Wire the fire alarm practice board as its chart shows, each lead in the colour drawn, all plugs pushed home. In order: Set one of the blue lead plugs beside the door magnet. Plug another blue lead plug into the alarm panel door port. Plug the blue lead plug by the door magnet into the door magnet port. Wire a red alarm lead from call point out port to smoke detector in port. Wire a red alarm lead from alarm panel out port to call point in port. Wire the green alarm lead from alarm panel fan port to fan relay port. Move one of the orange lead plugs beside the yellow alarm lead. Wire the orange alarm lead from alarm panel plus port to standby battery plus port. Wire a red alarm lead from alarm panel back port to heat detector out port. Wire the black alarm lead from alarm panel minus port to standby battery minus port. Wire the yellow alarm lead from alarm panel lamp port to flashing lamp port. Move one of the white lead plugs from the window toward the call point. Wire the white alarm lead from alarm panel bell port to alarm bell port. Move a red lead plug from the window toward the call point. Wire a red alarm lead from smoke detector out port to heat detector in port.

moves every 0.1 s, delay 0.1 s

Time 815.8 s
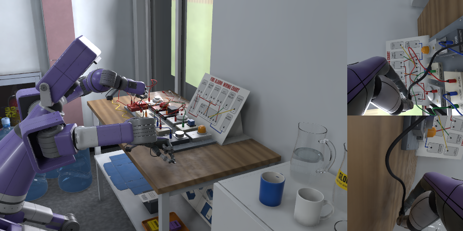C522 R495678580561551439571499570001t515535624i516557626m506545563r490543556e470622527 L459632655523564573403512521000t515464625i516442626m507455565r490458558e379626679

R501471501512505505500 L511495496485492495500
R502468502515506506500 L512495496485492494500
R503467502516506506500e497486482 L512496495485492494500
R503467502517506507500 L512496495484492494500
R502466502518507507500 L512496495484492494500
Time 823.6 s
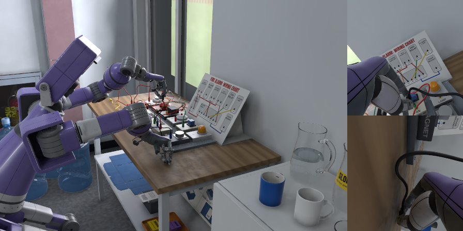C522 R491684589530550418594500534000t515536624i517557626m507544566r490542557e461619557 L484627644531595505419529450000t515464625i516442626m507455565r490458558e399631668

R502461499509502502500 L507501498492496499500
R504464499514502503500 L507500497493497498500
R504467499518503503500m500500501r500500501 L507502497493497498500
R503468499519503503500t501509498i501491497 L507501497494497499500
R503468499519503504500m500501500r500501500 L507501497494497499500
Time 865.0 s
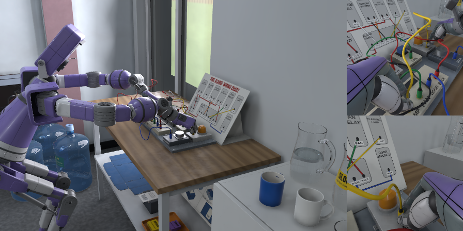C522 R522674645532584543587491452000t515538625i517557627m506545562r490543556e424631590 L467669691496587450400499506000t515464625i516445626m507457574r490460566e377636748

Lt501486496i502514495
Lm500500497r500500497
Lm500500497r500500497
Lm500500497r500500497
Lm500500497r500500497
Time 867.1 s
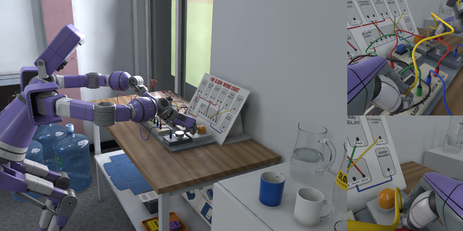C522 R522674644532584543587491452000t515538625i517557627m506545562r490543556e424631590 L467671691497586449400500506000t517461624i522450625m507455563r489457556e376638748

hold
hold
R501502500t503526489m500500501 L501509501i497513494
R501501500t502519493i503479491m500500502r500499502 L501508501t499490496i496509495m500500502r500501502
R501500500t501505498i500494497m500499506r500499505e500496500 L501506501t499500499i496498499m500501507r500501505
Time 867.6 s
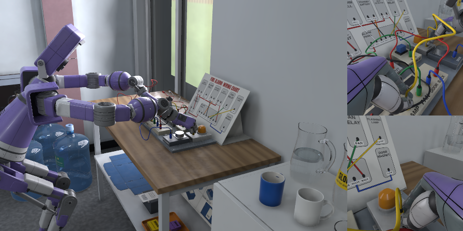C522 R522674644532584543587491452000t515538625i517557627m506545563r490543556e424631590 L467671691497586449400500506000t516460624i520449625m507455563r489457556e376638748

R500499500t501495500i500504499m500499506r500497507 L501504502t500507500i498490500m500501508r500502508
R500497499t501494500i500505499m500499509r500498507 L501501503500500500500t500508501i498488501m499500506r501502507
R499494498t500494500i499505499r500499505 L501496504t499508501i497487501m499500505
R496488496t500497500m500499503 L500487506t500503501i498493501m500500502r500501502
R492483492i500501500m500500501 L500479509i499499500m500500502r500500501
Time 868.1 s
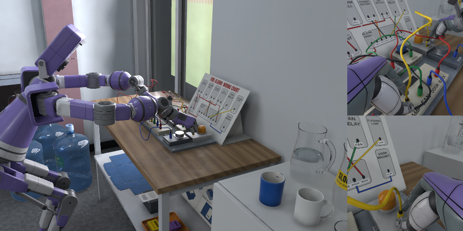C522 R521673644532585543587491452007t515531625i515562625m507543574r490540565e424630590 L467670692497586449400500506007t515469624i515437625m506456573r490460565e376637748

R485479491t500501500 L501471511t500499500i500501500e498484503
R477478492 L501464511e499479502
R471475493 L501458509i500501500e500477499
R469471494 L500456507e500477497
R476461496 L500457505e501477495
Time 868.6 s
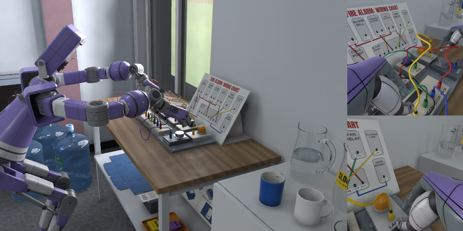C522 R510660640532584543587491452006t515531625i516562625m507543574r490540566e419626580 L468652697497586449400500506007t515469625i515437625m506456574r490460566e376629749

R484453496 L500462505e501479494
R490448497 L501467504e502482492
R493448497 L501468504e501482492
R495460498 L500477503
R497473498 L500484502
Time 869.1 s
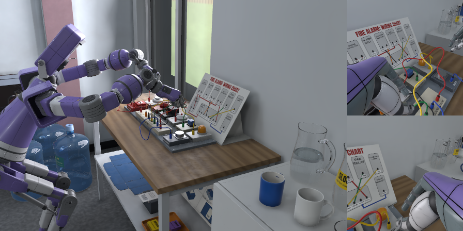C522 R503635638532585543587491452006t515532625i516562625m507543574r490540566e415620576 L468633700497586449400500506007t515469625i515438625m506456574r490460566e377618746

R499486499 L501492501
hold
hold
hold
hold
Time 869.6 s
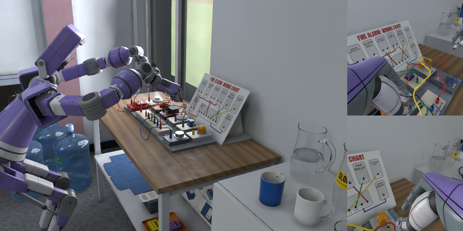C522 R503630637532585543587491452006t515532625i516562625m507543574r490540566e416617577 L468630700497586449400500506007t515469625i515438625m506456574r490460566e377615744

hold
R500501500
hold
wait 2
B500501497
B501504490
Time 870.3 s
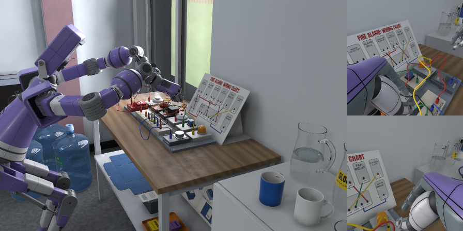C522 R503630637532585543587491452006t515532625i516562625m507543574r490540566e416617577 L468630700497586449400500506007t515469625i515438625m506456574r490460566e377615744

R500500501 B502509478
B503515467
R500500501 B504520456
B504523447
B505527438
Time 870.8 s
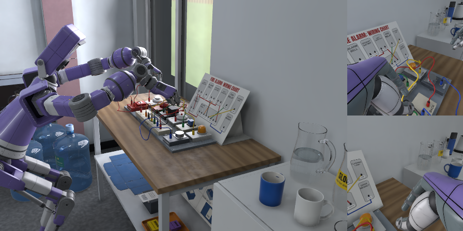C522 R498630623536585539582491443006t515532625i516562625m507543574r490540566e407617573 L470630689491586450402500517007t515469625i515438625m506456574r490460566e384615743

B507530430
B508532426
B508534422
B508534421
B508534421
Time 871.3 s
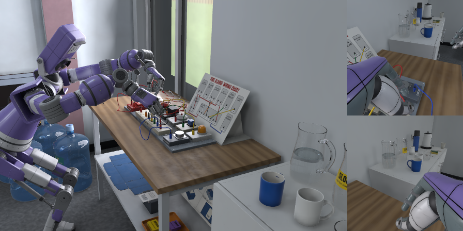C522 R482630594545585529565491425006t515532625i516562625m507543574r490540566e379618567 L471631665479586454409500540007t515469625i515438625m506456574r490460566e401615738

L500500500 B508534421
B507532426
B507530431
B506528436
B505524444
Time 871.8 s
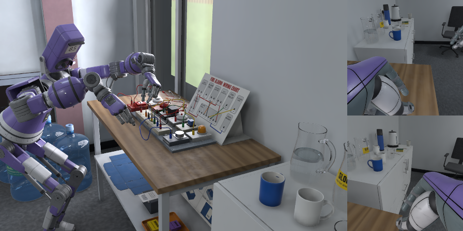C522 R455630567551585516542491410006t515532625i516562625m507543574r490540566e349618569 L464630638467586461423500564007t515469625i515438625m506456574r490460566e418615727

B504520454
B503515466
B502510477
B501505488
hold
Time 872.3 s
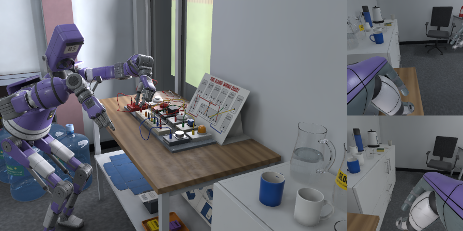C522 R438630555553585507528491404006t515532625i516562625m507543574r490540566e333618574 L458630624462586467434500575007t515469625i515438625m506456574r490460566e425615719

hold
R499499501499499501500 L504500509502499499500 B500500500
R498498504499498502500 L509499521504497498500
R498497507498496502500 L514498535505496496500
R497496508497495503500 L518498546507494495500
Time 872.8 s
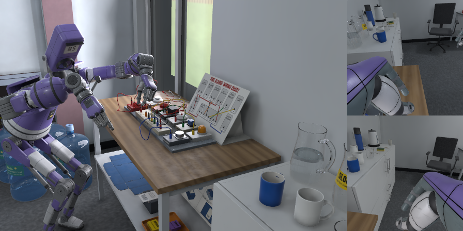C522 R436630555551586507529491405006t515532625i516562625m507543574r490540566e333617574 L460630629464588469433498574007t515469625i515438625m506456574r490460566e426615722

R496495509497495504500 L521498552509493494500e504492537
R496495510497495505500 L521498552509494494500e502491534
R496496509497494505500 L522498552509494495500e500491531
R496496508497494504500 L522498551509494495500e498491529
R496496508497494504500 L521498551510493494500
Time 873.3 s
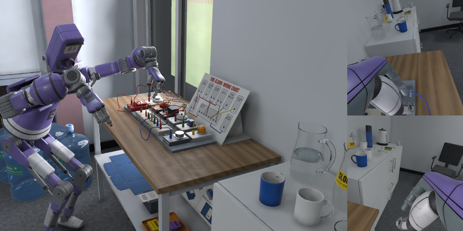C522 R434628560544590507539488409006t515532625i516562625m507543574r490540566e332616574 L472630657477595480424495565007t515469625i515438625m506456574r490460566e428611740

R496495509497495504500 L521498552510493494500
R496495510497495504500 L522498553509494494500
R496496510497494504500 L522499551509494494500
R496496509497494504500 L522499552509493494500
R496496509496494505500 L522499552509493494500e494494522
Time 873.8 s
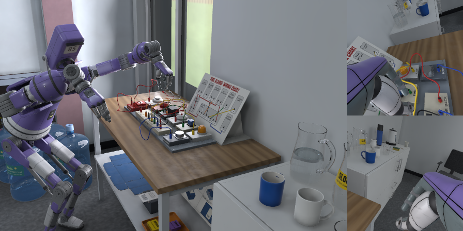C522 R432626564537593506548486414006t515532625i516562625m507543574r490540566e332615575 L482629682488599492417495555007t515469625i515438625m506456574r490460566e427609755

R496496509496495505500 L521498551510493495500
R496496509497495504500 L521498551510494494500
R496496509497494504500 L522499551509494494500
R496496509497494504500e503502500 L522499552509493494500
R497495509497495504500 L521499551509493494500
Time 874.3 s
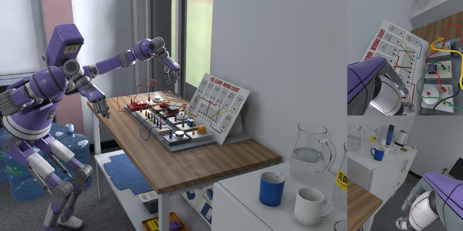C522 R429623570529596503559484421006t515532625i516562625m507543574r490540566e332613575 L496628713500600510410496543007t515469625i515438625m506456574r490460566e424608765

R496497509497495505500 L520500552510493494500e494497514
R496496509497495504500 L512501552510494496500
R496498508497495504500 L503502553510493497500
R497499508498495503500 L495504553510493498500
R497500508498495503500 L491505554511493499500
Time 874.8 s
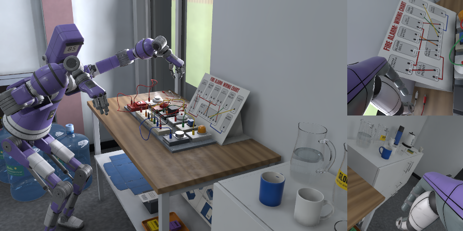C522 R427622574521598499568485428006t515532625i516562625m507543574r490540566e334613575 L502629742505596528405496530007t515469625i515438625m506456574r490460566e420608774

R497500507498496503500 L489506553511494500500
R497500507497496504500 L488506555511493501500e483504526
R497500507497496504500 L488506554511493501500
R497500507498496503500 L488506554511493500500
R497500507498496503500 L488507554511493500500
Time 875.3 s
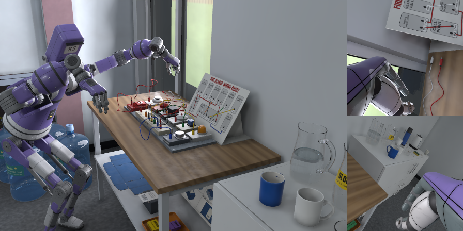C522 R425622578515599496574486434006t515532625i516562625m507543574r490540566e334612576 L496631772501589546402492517007t515469625i515438625m506456574r490460566e412611788

R497499508497495504500 L489506554510493500500
R497499508497495504500 L489505554511494500500
R497500507498496503500 L488506556511493501500
R497500507498496503500 L488507554511493501500
R497500507498496503500 L488507555511493500500
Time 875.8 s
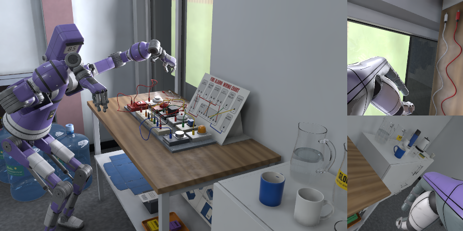C522 R423622582510599493580488441006t515532625i516562625m507543574r490540566e335611576 L489634802494578562401490503007t515469625i515438625m506456574r490460566e404616799

R497500508497496503500 L489507555511493500500
R497500508497496504500 L489507556511493500500
R497500507498495504500 L489506555511494500500
R497500507498495503500 L489507554511494500500
R496500508497496503500 L489509552510494499500
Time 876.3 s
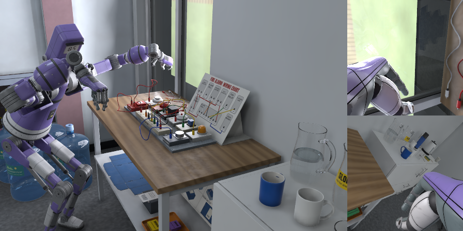C522 R421622585505599489584490447006t515532625i516562625m507543574r490540566e336610576 L483637829486566574401490490007t515469625i515438625m506456574r490460566e397622806

R496501509497495504500 L492514546507495498500
R496502510497494505500 L497526533500496497500
R496502511497494505500 L503538519494498496500
R495502512496493505500 L507545510490500494500
R495502512496493505500 L507546507489500494500
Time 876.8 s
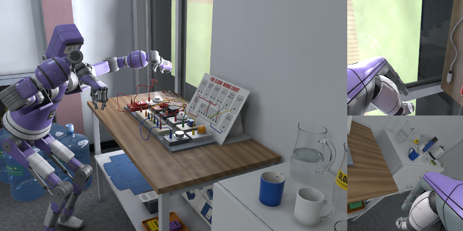C522 R419622591499599483590494457006t515532625i516562625m507543574r490540566e337609577 L481651850482564575402495481007t515469625i515438625m506456574r490460566e392627809

R495502511496494505500 L509544506490500495500
R496501509497495504500 L511540506493500496500
R497500507498496504500e500494502 L514536506496500497500e513501492
R498499505499497503500 L514529506
R499500503499498501500 L509515504
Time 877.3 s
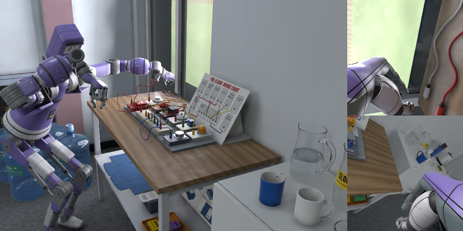C522 R416623595493597477594499467006t515532625i516562625m507543574r490540566e338607578 L487673854487574566402500481007t515469625i515438625m506456574r490460566e395629808

hold
hold
hold
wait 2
L501500500
hold
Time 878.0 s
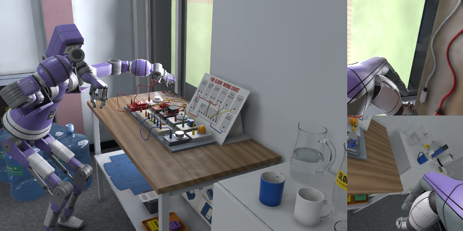C522 R416623596493597476595499468006t515532625i516562625m507543574r490540566e338607578 L488675854487574566402500481007t515469625i515438625m506456574r490460566e398630806

hold
hold
R500499501500500501500 L503505502
R499499501 L505510503499501500500
R500500501500499501500 L504508503
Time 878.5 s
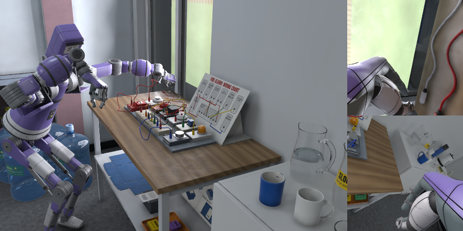C522 R416623596492597476595500468006t515532625i516562625m507543574r490540566e338606578 L489677855487574566402500481007t515469625i515438625m506456574r490460566e399630805

hold
L500500500
hold
L500501500
L500504500
L501507500501500501500
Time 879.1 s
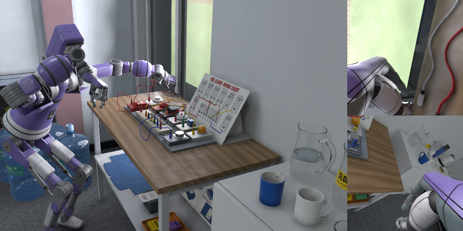C522 R416623596492597476595500469006t515532625i516562625m507543574r490540566e339606578 L490678855488575565402500482007t515469625i515438625m506456574r490460566e400630804

L501512500
L501515500
L501515500
L501511500
L500507500
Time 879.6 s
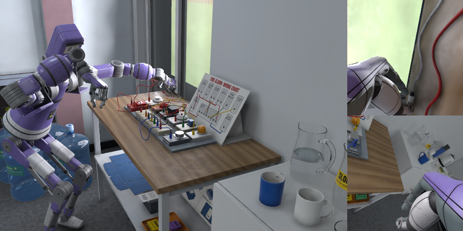C522 R416623596492597476595500469006t515532625i516562625m507543574r490540566e339606578 L491685855487574566402499482007t515469625i515438625m506456574r490460566e402632802

L500505500
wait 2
Lt501500500
hold
Lt501496500i500502500
Lt501494500i501505500
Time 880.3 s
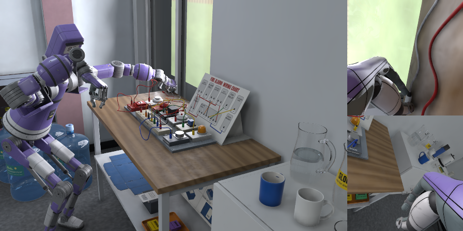C522 R416623596492597476595500469006t515532625i516562625m507543574r490540566e339606578 L491686855488574566402500482006t514469625i515438625m506456574r490460566e402633802

hold
L500503500t501494500i501506500
Lt500499499i500504499
Lt501495498i501507498m500500499
Lt501491496i502511496m500500497r500500497
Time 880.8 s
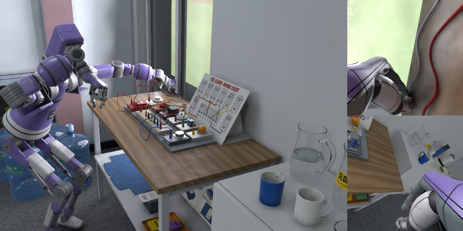C522 R416623596492597476595500469006t515532625i516562625m507543574r490540566e339606578 L491686855488574566402500482001t515464625i515440626m506456574r490460566e402633802

Lt501488496i502513495
Lm500500497r500500497
Lm500500497r500500497
Lm500500497r500500497
Lm500500497r500500497
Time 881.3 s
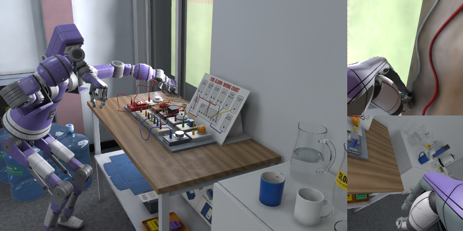C522 R416623596492597476595500469006t515532625i516562625m507543574r490540566e339606578 L491686855488574566402500482000t515462624i516441625m506456570r490460561e402633802

Lm500500497r500500497
L499502500
L499498500m500500497r500499498
L499492500
L498481500500501499500t502491497i502510497m500500497
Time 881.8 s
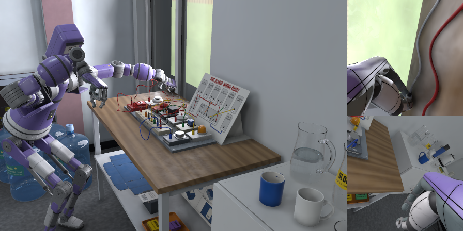C522 R416623596492597476595500469006t515532625i516562625m507543574r490540566e339606578 L491686855488574566402500482000t515462624i516441625m506456566r490459558e402633802

L496471499501501498500t501495499i501506499m500499498r499499499
L491463498501502496500t501496499i501505499m500499500r499499500
L486458497500503495500m500500502r500499501
L481455497500505493500t502493498i501506498m500501502r500500502
L479454496500506492500t502492498i501508498r500500501
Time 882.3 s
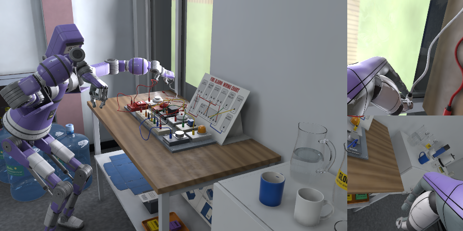C522 R416623596492597476595500469006t515532625i516562625m507543574r490540566e339606578 L487670854494574567401505485000t515463624i516441626m506455564r490458557e393630809

L477453495500506492500t501491497i501509497m500500499r500500499
L477451495500505492500t501490497i501510497
L478453496500505491500t501489496i501511496m500499498r500499498
L478453496500506491500t502488496
L477454495500506492500i502511496
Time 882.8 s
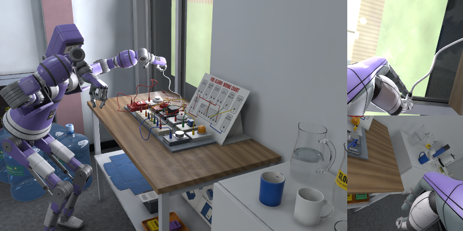C522 R416623596492597476595500469006t515532625i516562625m507543574r490540566e339606578 L475642852515573567403522497000t515463624i516442626m506455564r490457556e375631817

L477452495500506492500m500500499
L478454496500506492500
L478453496500506491500
L478453496500506491500
L478454495500506492500
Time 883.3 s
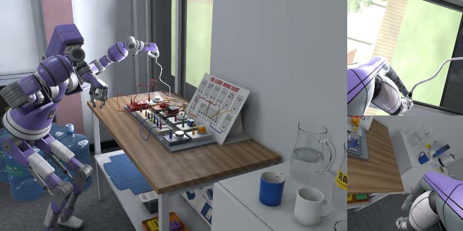C522 R416623596492597476595500469006t515532625i516562625m507543574r490540566e339606578 L464617849534569564408538508000t515463624i516442625m506455563r490457556e365633819

L477457494501505492500t501490497i501509497
L476459492502504491500t501493498i500506498
L473462488503503489500t501494498i500505498m500500501r500500501
L471467485504501489500m500501502r500501502
L470470483505500488500m500501503e481503502
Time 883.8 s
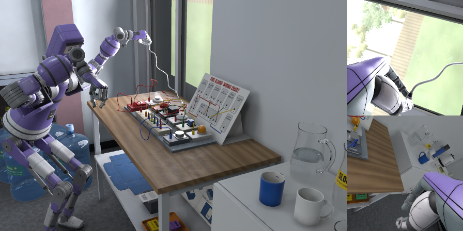C522 R416623596492597476595500469006t515532625i516562625m507543574r490540566e339606578 L451594844550559563417553517000t515463624i516442625m507455563r490457556e361634820

L470471482505500488500t502493498i501506498e478502502
L470473482506500488500t502492498i501508498m500499500
R500500500 L469472481506500488500t502493498i501506498m500500499r500500499
L470472482505500488500t501494499i501505499r501500500
L470472482506500488500t501493498i501506498e488503500
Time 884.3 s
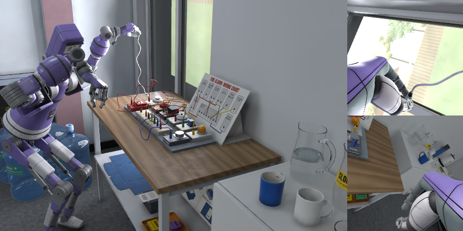C522 R416623596492597476595500469006t515532625i516562625m507543574r490540566e338606578 L435578834561540569430568523000t515463624i516442625m507455565r490458557e352637820

L469472482506500488500t501494498i501505499e484501500
L470472481506501488500m500500501r499500501e491500499
L470472481506501487500
L470472482506500488500m500500502
L472474483505500489500
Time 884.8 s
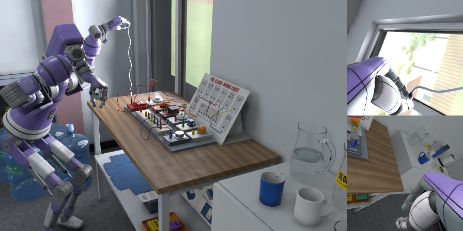C522 R416623596492597476595500469006t515532625i516562625m507543574r490540566e338606578 L421564826567519571446578530000t515463624i516441626m507456565r490458558e347638820

L475476484505500490500
L481482489504500492500
L488488493502500494500
L494494496501500497500
hold
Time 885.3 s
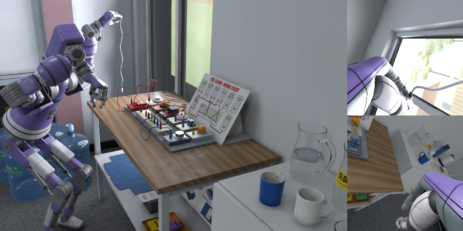C522 R416623596492597476595500469006t515532625i516562625m507543574r490540566e339606578 L409552818569502572459584536000t515463624i516442626m507456567r489458558e348637820

hold
hold
hold
hold
hold
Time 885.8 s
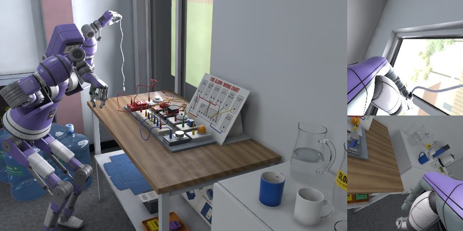C522 R416623596492597476595500469006t515532625i516562625m507543574r490540566e339606578 L409552818569502572459583537000t515463624i516442626m507456567r489458558e348637820

hold
L501500500
L502500500 B500500501
L504500499 B499499502
L505500498500501500500e505500500 B498498504
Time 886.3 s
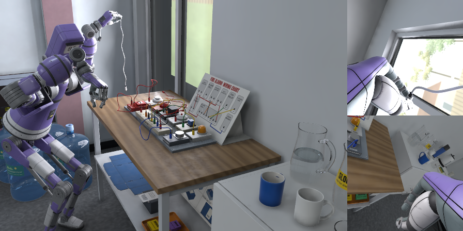C522 R416623596492597476595500469006t515532625i516562625m507543574r490540566e339606578 L409552818569502573459584537000t515463624i516442626m507456567r489458558e348637820

L506500498e506500500 B498497505
L507500498500501500500 B498497506
L510500497500502500500 B498497508
L511500497500502500500 B497497509
L512500497500502500500t503494498i500505498r500501501 B497496510
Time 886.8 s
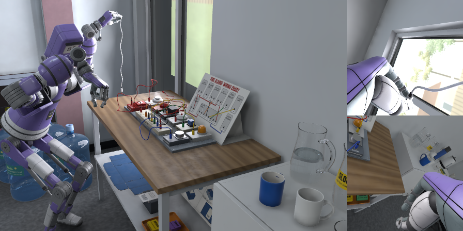C522 R417623598492597476596500471006t515532625i516562625m507543574r490540566e340606578 L409552818569502572459583537000t515463624i516442626m507456567r489458558e347637820

L513499496500502500500 B496495510
L515499495500502500500 B496494512
L515500496500503500500 B495494513
L516500496500503500500 B495494514
L519500495500503499500t500494499i500504499 B495494515
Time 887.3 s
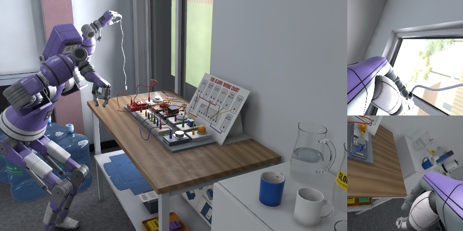C522 R418623600493597475597500476006t515532625i516562625m507543574r490540566e342606577 L409552818569502572459583537000t517464624i516442625m507456567r489459559e342635819

L520500494500503499500 B495493515
L522501494500504500500 B494492517
L521500493500504500500e513497501 B494492518
L521499493500504500500 B494492519
L524500494500504500500 B493491519
